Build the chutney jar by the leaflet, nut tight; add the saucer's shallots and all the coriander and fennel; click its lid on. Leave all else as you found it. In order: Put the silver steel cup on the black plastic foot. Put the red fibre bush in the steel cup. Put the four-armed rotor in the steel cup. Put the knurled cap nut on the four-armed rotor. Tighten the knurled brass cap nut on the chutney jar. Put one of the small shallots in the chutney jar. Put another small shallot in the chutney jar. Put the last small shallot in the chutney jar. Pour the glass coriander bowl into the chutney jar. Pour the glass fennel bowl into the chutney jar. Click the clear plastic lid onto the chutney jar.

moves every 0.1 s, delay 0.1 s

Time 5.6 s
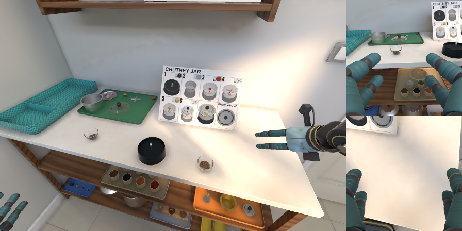C538 R591594334502577564600500496112t519434631i519566631m481566631r481434631e625581238 L395605294524507597597505475054t519534631i519463631m481463631r481536631e445610200 E512538

Lt500495500i500506500m500506500r500495500
L499500499t500497500i500505500m500505500r500495500
Lt500497499i500503499m500503499r500496499
Lt500493499i500510498m500510498r500490498
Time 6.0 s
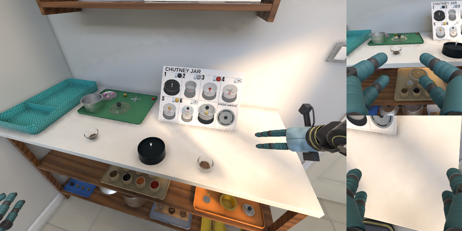C538 R591594334502577564600500496112t519434631i519566631m481566631r481434631e625581238 L395605294524507597597505475040t519528631i519470631m481470631r481529631e445610200 E512538

Lt500498499i500504499m500504499r500497499
Lt500501500i500501500m500501500r500500501
L500500499t500503501r500503501
Li500498501m500498501
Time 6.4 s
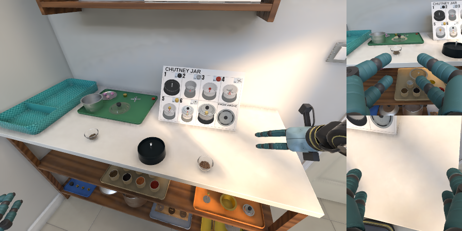C538 R591594334502577564600500496112t519434631i519566631m481566631r481434631e625581238 L395605294524507597597505475036t519526631i519474631m481474631r481527631e445610200 E512538

L500500500
L500502505500500503500
L500506514501501509500e494503504
L501510527501501517500e488506508
L503514540502502526500e482508512
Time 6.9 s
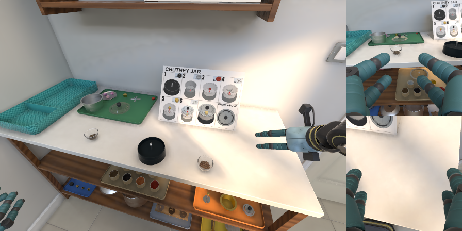C538 R591594334502577564600500496112t519434631i519566631m481566631r481434631e625581238 L395605295524508597597508475037t519527631i519473631m481473631r481527631e445610201 E512538

L506517554503503536500e477511517
L510518566505505546500e471512523
L517516577507506557500e466512528
L525511585510508569500e462511533
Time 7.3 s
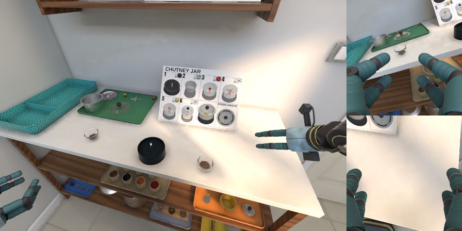C538 R591593334502577564600500496112t519434631i519566631m481566631r481434631e625581238 L397611313524513596585545473037t519527631i519473631m481473631r481527631e436614208 E512538

L534504591514510581500e459509538
L544493595519511592500e456507546
L547478597524510594500e456506557
L547460595528506592500e457503567
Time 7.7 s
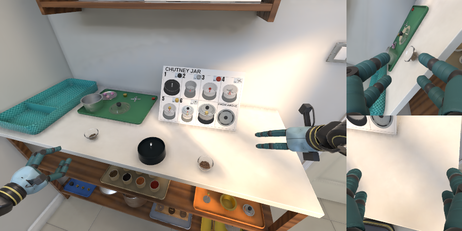C538 R591594334503577564600500496112t519434631i519566631m481566631r481434631e625581238 L407613341521518596520596478037t519527631i519473631m481473631r481527631e423617221 E512538

L546441591532503588500e460498575
L550422582538501588500e462491580
L557407570544500590500e465482581
L567398554550501593500e466472578
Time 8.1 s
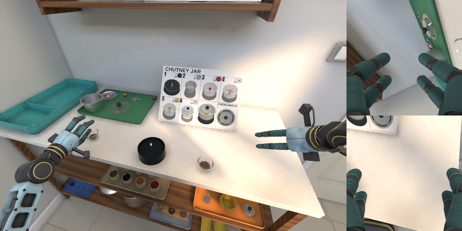C538 R591594334503577564600500496112t519434631i519566631m481566631r481434631e625581238 L419599366515505599442581505037t519527631i519473631m481473631r481527631e414617238 E512538

L577399537554501596500e466462573
L584410520557502598500
L585430506558503600500
L578455496557505600500
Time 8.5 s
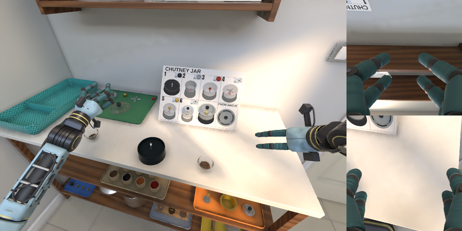C538 R591593334503577564600500496112t519434631i519566631m481566631r481434631e625581238 L444565382532469590407473524037t519527631i519473631m481473631r481527631e401604266 E512538

L563483492553505599500e469436535
L542509494548505597500e472436525
L516530498542504595500e475439515
L489543504535503591500
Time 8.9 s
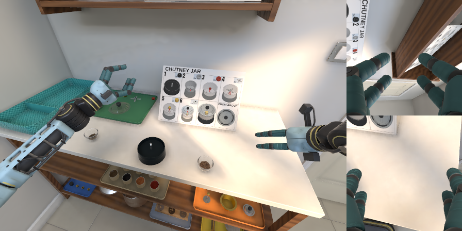C538 R591593334503577564600500496112t519434631i519566631m481566631r481434631e625581237 L465559380568477570479403488037t519527631i519473631m481473631r481527631e393585275 E512538

L463548508528501585500
L443547511521499578500
R500499499 L430541510515497569500
L424534509510495559500
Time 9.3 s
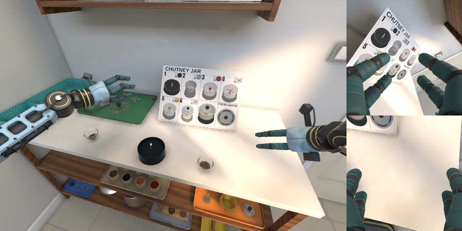C538 R591593334503577564600500496112t519434631i519566631m481566631r481434631e625581237 L458573382572514567552424461037t519527631i519473631m481473631r481527631e388573275 E512538

L426525506506495549500e491473490
L436518503504495539500e493478490
L450511501502496529500
L468506499501497518500
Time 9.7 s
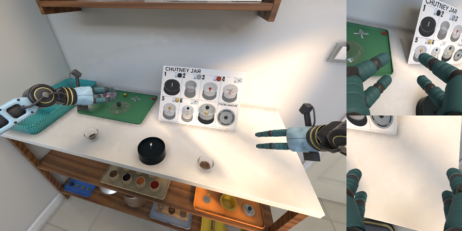C538 R591593334503577564600500496112t519434631i519566631m481566631r481434631e625581237 L434584385550546574587472458037t519527631i519473631m481473631r481527631e384563271 E512538

L483503499500498510500
hold
L498500499
hold
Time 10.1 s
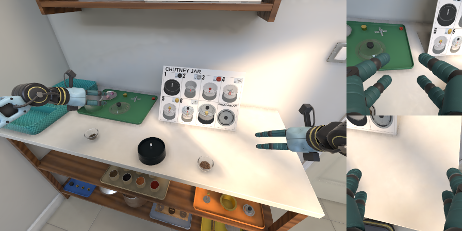C538 R591594334503577564600500496112t519434631i519566631m481566631r481434631e625581237 L427585385542551575590483460037t519527631i519473631m481473631r481527631e384562270 E512538

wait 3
L501498498
hold
hold
L501499498
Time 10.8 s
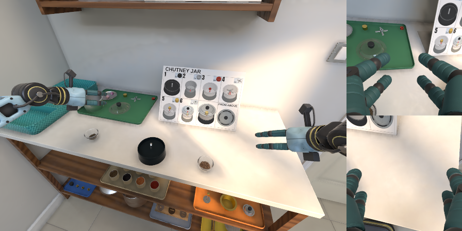C538 R591594334503577564600500496112t519434631i519566631m481566631r481434631e625581237 L427585385542551575590483460037t519527631i519473631m481473631r481527631e384562270 E512538

hold
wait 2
B503503499
B509511498
B517521497
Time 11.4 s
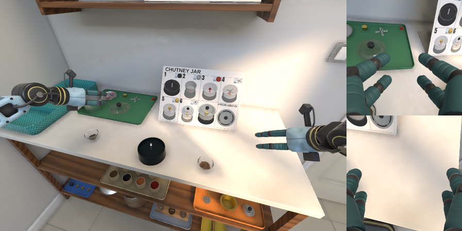C538 R591594334502577564600500496112t519434631i519566631m481566631r481434631e625581238 L427585385542551575590484460037t519527631i519473631m481473631r481527631e384562270 E512538

B526530496
B533538494
B539545493
B542549492
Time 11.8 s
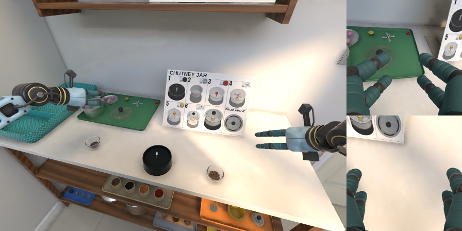C538 R591594334502577564600500496112t519434631i519566631m481566631r481434631e625581238 L427585385542551575590483460037t519527631i519473631m481473631r481527631e384562270 E512538

B544551492
B544551491
B542549492
B539545493
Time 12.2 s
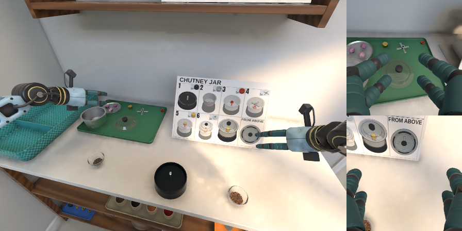C538 R591594334503577564600500496112t519434631i519566631m481566631r481434631e626581237 L428585385542551575590483460037t519527631i519473631m481473631r481527631e384562270 E512538

B534539494
B527532495
B519523496
B511513498
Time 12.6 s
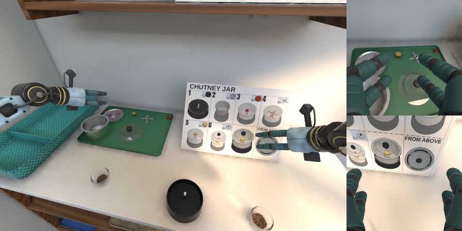C538 R591594333503577564600500496112t519434631i519566631m481566631r481434631e627581235 L428585384542551575590483460037t519527631i519473631m481473631r481527631e386561267 E512538

hold
hold
hold
hold
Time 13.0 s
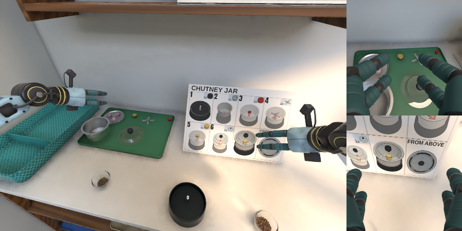C538 R591594334502577564600500496112t519434631i519566631m481566631r481434631e625581238 L428584385542551575590484460037t519527631i519473631m481473631r481527631e383561270 E512538

hold
hold
hold
hold
